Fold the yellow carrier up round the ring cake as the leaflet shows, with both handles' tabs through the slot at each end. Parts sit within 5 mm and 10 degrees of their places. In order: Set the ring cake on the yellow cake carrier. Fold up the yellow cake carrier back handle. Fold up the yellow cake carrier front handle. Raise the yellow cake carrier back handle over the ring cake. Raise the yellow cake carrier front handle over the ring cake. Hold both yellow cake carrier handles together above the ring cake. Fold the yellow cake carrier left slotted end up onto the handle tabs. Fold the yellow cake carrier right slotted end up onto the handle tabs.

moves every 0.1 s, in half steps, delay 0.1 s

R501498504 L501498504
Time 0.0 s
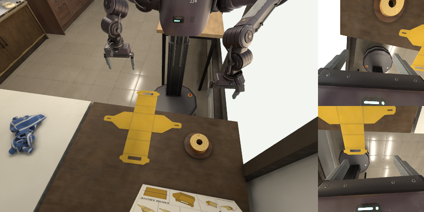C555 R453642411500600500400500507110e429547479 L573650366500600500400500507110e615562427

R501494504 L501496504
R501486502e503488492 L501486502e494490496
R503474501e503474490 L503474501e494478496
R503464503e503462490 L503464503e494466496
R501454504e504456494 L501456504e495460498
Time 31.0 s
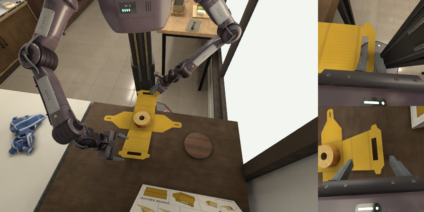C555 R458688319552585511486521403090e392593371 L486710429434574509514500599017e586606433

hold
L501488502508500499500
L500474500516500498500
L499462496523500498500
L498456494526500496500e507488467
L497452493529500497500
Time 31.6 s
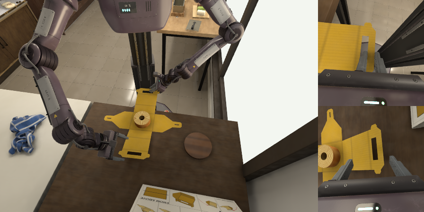C555 R458687319552585511486521403090e392593371 L486704428435574519513486598017e587605431

L498452490531500496500
L497454486531500496500
L496456484529502497500
L495456483529502497500
L496456480529500497500
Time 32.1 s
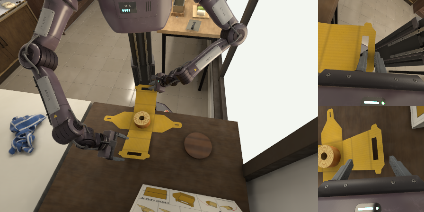C555 R458687319552585511486521403090e392593371 L486691424438568540512458590017e586603422

L495458476529500497500
L497462475531502496500
L496464474531502496500
L494466474526500496510
L496478484514500499509
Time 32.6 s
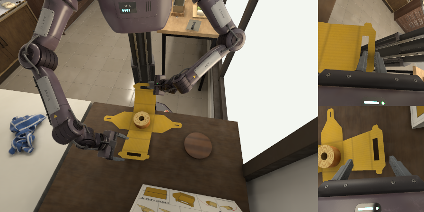C555 R458688319552585511486521403090e392593371 L485681417440556558510434574017e581604411

hold
hold
L501498504500500500500
L501500502
L501502502498500501500
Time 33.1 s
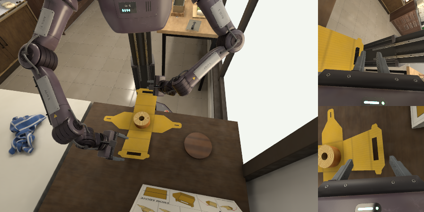C555 R458687320552585511486521403090e391593371 L484679415441553560509430571026e579604409

L501508508492500501500
L502516516484500502500
L504522522475500503500
L507524523470500501505
L506520521468500500500
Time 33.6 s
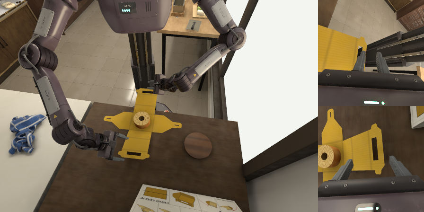C555 R458688319552585511486521403090e392593371 L485683419440561552511442580026e582604413

L504518516466500501509
L505516513465500499500
L507514512465500499506
L506512510465500499500
L506510510465500499504
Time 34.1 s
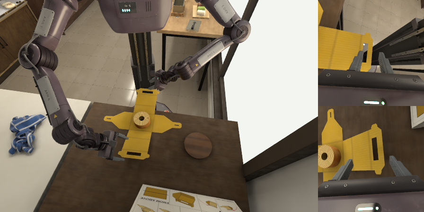C555 R458688319552585511486521403090e392593371 L487688422441575530511471595038e589600423

L506510510465500499500
L506512510465500499504
L506510510467500498500e513488527
L506508509467500498504e510490526
L506510509465498499500e505494530
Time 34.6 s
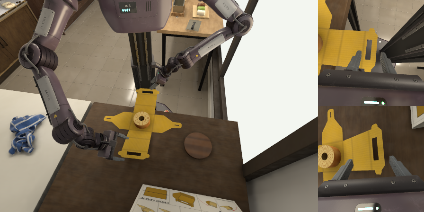C555 R458687319552585511486521403090e392593371 L488691425442581504511503599050e594597432

L506510510464498497504
L508508510464500497500
L507508508465500499504
L506508509465500499500
L506506509467500498500
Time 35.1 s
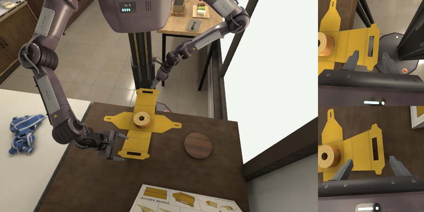C555 R458687319552585511486521403090e392593371 L490693427444579478511534593058e594597441

L505504507474500499500
L502502506482500498500
hold
hold
L500500500
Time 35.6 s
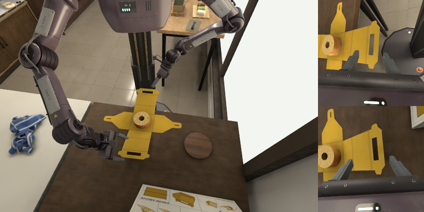C555 R458687319552585511486521403090e392593371 L491694428445575464512550586058e591600446

hold
R500502504 L501502502
R501520508 L499512498
R503540512 L498524490
R502544516 L499530481
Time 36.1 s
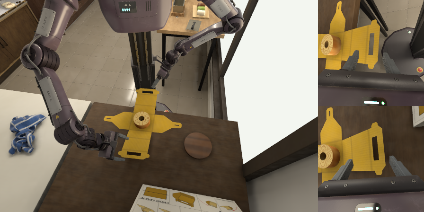C555 R458691320552585511486521403090e393594371 L491696427445575464512550586058e591600445

R502540516 L499532477
R501524513 L496528480
R500504506 L499518486
R498492507 L498502490
R500486511 L499486492
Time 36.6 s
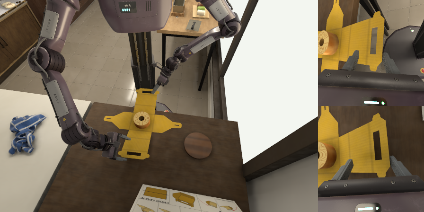C555 R458698323552585511486521403090e396597372 L491703422445575465512550586058e588604443

R501476514502498499500 L499470492502500499500
R503466518504498500492 L497458488
R504454522506500500500 L497446482504500500500
R504446526506500500474 L495438476506500500491
R501446525508500499500 L495438470508500499500
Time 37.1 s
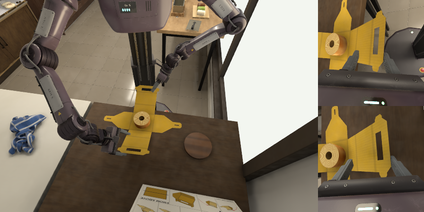C555 R459689327552584514487524404090e390595374 L490692418445577467512547588058e592599442

R501448525508500499460 L493440466508500499484
R504454526507500497464 L493444460508500499500e519476471
R505458530507500497465 L493448455508500499479
R504464531508500499500 L493456455508500499500
R504470531508500499487 L493466460508500499494
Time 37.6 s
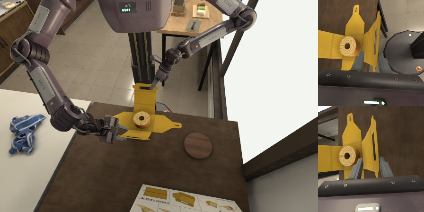C555 R460676334553582520487531406033e382592376 L488676406446580473513539591032e597592436

R502478527506498500500 L494476468506500500500
R504484520504498499500 L496482478504500500500
R503490512 L498492490
L499498498
hold
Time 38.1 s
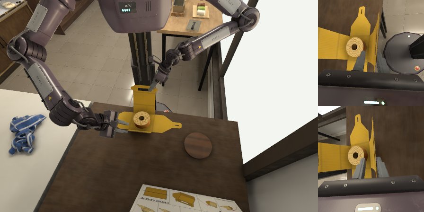C555 R461672339554581523487535407026e380591378 L487672400446581477513535593026e598591431

R501500502500500500474 L501500502500500500474
hold
hold
hold
R499498503
hold
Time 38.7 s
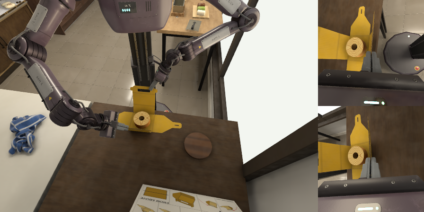C555 R461672339554581523487535407001e380591378 L488672400446581477513535593001e598591431

hold
hold
R501496508494500500500 L498496494508500499500
R503494518486500501500 L495494483516500498500
R503494535487500501500 L492494464523500498500
R506496549494500500500 L491496445525500497500
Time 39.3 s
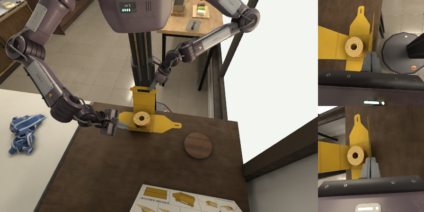C555 R461671341553583519487530405001e377591380 L487671398447583482513529595001e597592428

R506504554510500498500 L489506423516500498500
R505514550523500498500 L486518409508500499500
R505516541525500497500e512508493 L487524417510500498500
R504514533518500497540 L490522437514500497500
R503508518508500499540 L495508465516500498500
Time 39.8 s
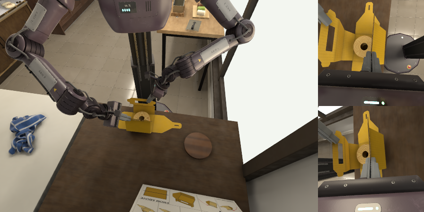C555 R463672353554580526487539409001e375592383 L485674377449586495514514598001e587598411

R502502510502500499540 L498496490514500497500
R500498506500500500540 L500494500507500497500
R500496506502500499540
R504490520503500501540
R506482536504500500540 L501500502
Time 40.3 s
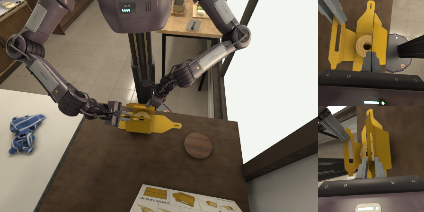C555 R463673355555578529487542410023e375593384 L484675373450586505514503599001e582599405

R508476546504500499540
R508476553504498499540
R508484548498498501540
R506494538488500503540
R504506522477500502536
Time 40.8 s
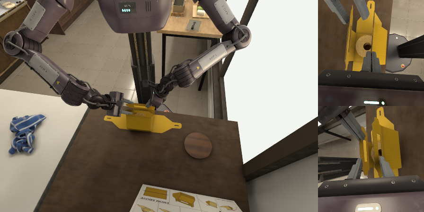C555 R465668367555578531488544411049e370592388 L484674373450586505514503599001e583599405

R503518512471500503512
R503520507469500504500
R504518505467500504481
R504518505469500504500
R503516507472500505496
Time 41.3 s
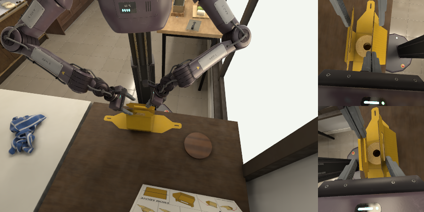C555 R466672370552585509486518403066e365591395 L484675373450586505514503599001e583599405

R502512506478500504500
R501508504484500502500
hold
hold
hold
